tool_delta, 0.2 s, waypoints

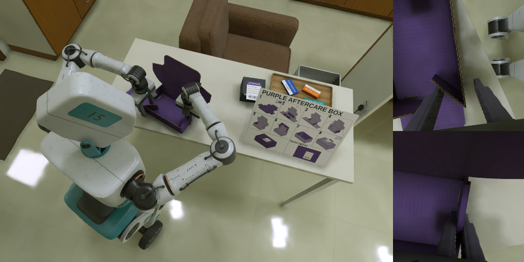R 21 1140 615, 0 100 0, 85 0 -53, 9. L -187 1121 664, 7 100 -5, -53 0 -85, 60. Base. Camera 1165, 4 90 44, 100 -5 0

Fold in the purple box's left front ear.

R500499499501500500492 L520521501501497500500 B500500500
